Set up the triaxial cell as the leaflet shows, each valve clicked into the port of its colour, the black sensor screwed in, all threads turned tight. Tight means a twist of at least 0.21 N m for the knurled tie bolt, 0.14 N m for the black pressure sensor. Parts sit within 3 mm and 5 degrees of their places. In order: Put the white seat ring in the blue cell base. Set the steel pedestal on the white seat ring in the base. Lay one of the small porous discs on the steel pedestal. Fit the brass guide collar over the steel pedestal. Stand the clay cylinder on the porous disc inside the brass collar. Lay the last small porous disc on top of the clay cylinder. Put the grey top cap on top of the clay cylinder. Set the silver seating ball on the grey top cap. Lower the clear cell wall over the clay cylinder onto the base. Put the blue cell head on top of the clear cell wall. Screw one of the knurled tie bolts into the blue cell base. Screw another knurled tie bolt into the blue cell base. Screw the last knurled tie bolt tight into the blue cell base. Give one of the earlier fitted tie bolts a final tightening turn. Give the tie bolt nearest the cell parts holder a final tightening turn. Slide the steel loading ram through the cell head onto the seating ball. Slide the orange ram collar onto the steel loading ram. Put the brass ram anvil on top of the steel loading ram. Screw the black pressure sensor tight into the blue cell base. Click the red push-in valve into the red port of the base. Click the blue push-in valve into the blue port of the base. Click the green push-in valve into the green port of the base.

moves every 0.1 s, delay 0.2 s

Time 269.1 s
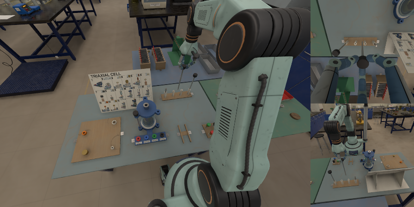C555 R542595388500600502406499534023t500482646i518510646m482510646e547521300

R462479471
R462478471
R463478471
R464479471
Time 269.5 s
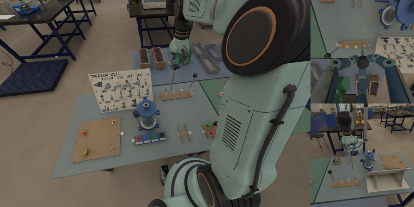C555 R525586375500600502406499534023t500482646i518510646m482510646e543514289

R463479471
R463479472
R462479471
R462479471
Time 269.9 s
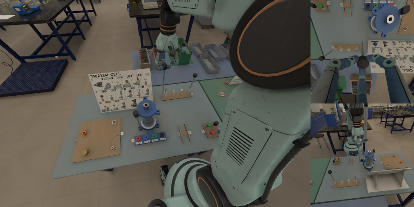C555 R509576363500600502406499534023t500482646i518510646m482510646e540511280

R463480472
R468484475
R474489480
R484498488
